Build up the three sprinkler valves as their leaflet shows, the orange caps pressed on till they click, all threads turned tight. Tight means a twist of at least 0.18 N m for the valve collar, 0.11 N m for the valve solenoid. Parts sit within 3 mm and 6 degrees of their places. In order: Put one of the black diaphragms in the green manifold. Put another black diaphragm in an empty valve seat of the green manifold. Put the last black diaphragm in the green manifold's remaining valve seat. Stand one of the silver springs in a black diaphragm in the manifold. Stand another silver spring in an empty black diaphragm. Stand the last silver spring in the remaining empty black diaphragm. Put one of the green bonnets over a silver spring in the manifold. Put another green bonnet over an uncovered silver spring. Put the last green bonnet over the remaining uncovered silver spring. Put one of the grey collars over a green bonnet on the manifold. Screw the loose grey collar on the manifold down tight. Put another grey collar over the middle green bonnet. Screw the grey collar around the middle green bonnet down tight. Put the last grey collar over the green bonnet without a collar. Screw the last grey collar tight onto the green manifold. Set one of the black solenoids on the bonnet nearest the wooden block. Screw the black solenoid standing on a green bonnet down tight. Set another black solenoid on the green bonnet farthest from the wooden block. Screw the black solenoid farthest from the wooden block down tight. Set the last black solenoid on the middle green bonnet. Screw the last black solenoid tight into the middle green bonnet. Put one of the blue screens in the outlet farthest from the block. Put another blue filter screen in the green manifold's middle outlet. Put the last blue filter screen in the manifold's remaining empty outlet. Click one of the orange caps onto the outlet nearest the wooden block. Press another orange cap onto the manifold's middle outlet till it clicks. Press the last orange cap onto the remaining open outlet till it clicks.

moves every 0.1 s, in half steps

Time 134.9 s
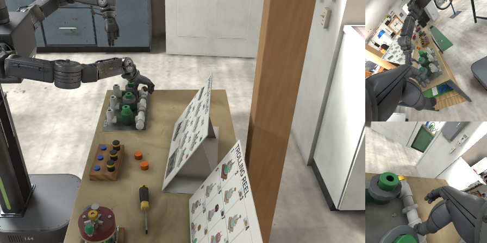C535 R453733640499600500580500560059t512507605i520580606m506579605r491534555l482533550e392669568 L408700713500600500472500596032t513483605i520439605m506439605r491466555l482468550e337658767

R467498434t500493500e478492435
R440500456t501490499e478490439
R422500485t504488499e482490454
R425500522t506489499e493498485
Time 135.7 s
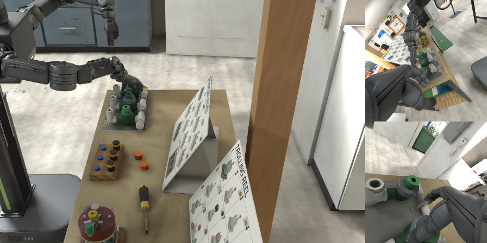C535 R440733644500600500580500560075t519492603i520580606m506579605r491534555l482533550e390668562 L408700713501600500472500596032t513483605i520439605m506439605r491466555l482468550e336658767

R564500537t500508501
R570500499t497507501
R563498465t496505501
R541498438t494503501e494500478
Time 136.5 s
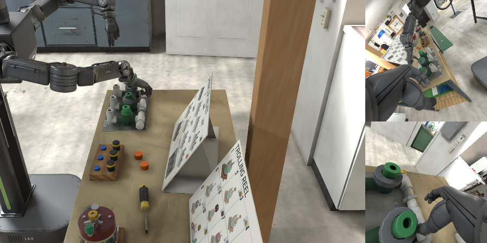C535 R449733634500600500580500560060t507506605i520580606m506579605r491534555l482533550e390669561 L408700713500600500472500596032t513483605i520439605m506439605r491466555l482468550e336658767

R420500508t501487498
R434500543t505489499
R458498568t509495500
R495498578t511500501
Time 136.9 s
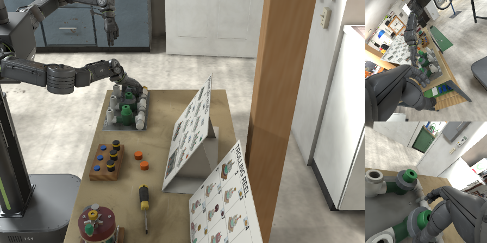C535 R439733639500600500580500560078t509489602i520580606m506579605r491534555l482533550e389669559 L408700712501600500472500596032t513483605i520439605m506439605r491466555l482468550e336658767

R528498573t510505502e524504572
R559500548t504509502e520504567
R574500517t499510502e514504552
R572500476t496509501e505508521
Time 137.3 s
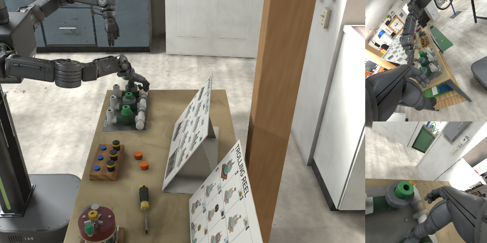C535 R448734648499600500580501560070t522497604i520580606m506579605r491534555l482533550e393670570 L408700714500600500472500596032t513483605i520439605m506439605r491466555l482468550e337658767

R561498443t494507501e498504493
R526500420t492503500
R492500412t492500500
R450500429t492497500
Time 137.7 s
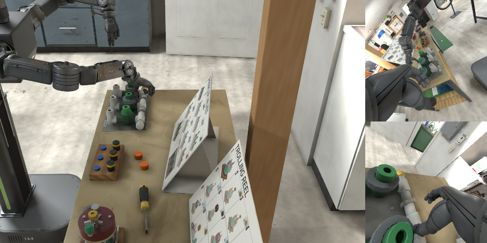C535 R453734636500600500580500560062t512505605i520580606m506579605r491534555l482533550e391670565 L408700713500600500472500596032t513483605i520439605m506439605r491466555l482468550e337658767

R423500456t495495500
R414500499t500495500
R423500538e498500496
R450500568t506496500e514502535
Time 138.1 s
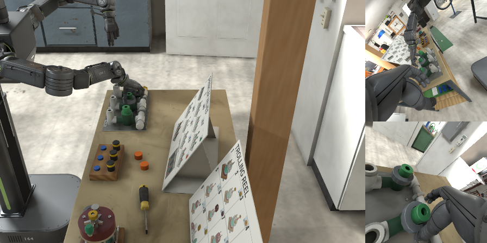C535 R441734635500600500580500560072t506495603i520580606m506579605r491534555l482533550e388670556 L408700713500600500472500596032t513483605i520439605m506439605r491466555l482468550e336658767

R480498585t508500500e524504562
R520498581t509506501e528504577
R553498566t505509502e525506581
R576498531t500509501e517508562
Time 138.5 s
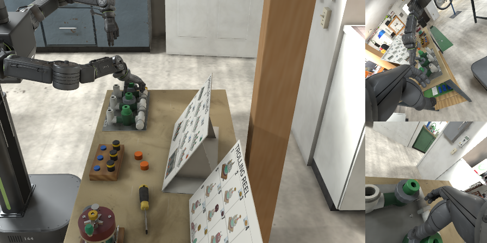C535 R444734648499600500580501560070t518496604i520580606m506579605r491534555l482533550e392670567 L408700713501600500472500596032t513483605i520439605m506439605r491466555l482468550e337658767

R582498493t497508501e510510540
R565498451t496505500e498504499
R541496424t496501500
R501496414t498498500
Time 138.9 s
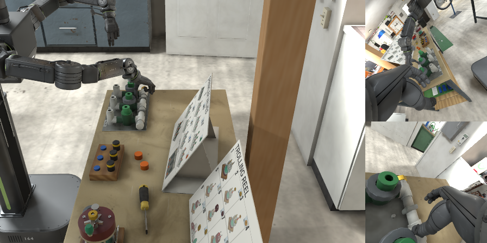C535 R454734641499600500580501560063t514504605i520580606m506579605r491534555l482533550e392671569 L408700713501600500472500596032t513483605i520439605m506439605r491466555l482468550e337658767

R465498420t498496500
R432500448t499495500
R414500482t501493500
R415500525t503493499e493494482
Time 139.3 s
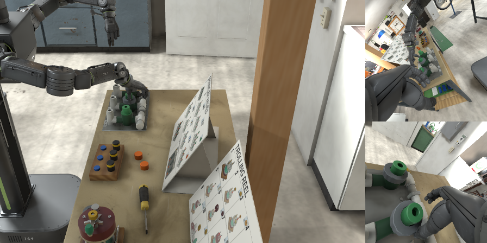C535 R445734633500600500580500560067t507500605i520580606m506579605r491534555l482533550e388670557 L408700713500600500472500596032t513483605i520439605m506439605r491466555l482468550e336658767

R427498548
R452498529t508498500
R476498492t508502501
R493498472t503503501
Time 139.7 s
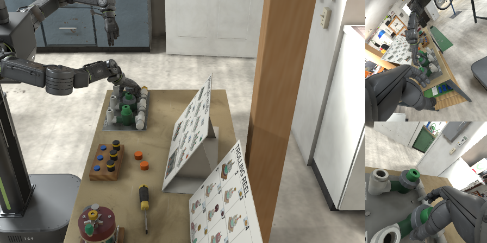C535 R437734636500600500580500560071t515496604i520580606m506579605r491534555l482533550e388670556 L408700713500600500472500596032t513483605i520439605m506439605r491466555l482468550e336658767

Rt499503501
R498498486
Rt498502500
hold
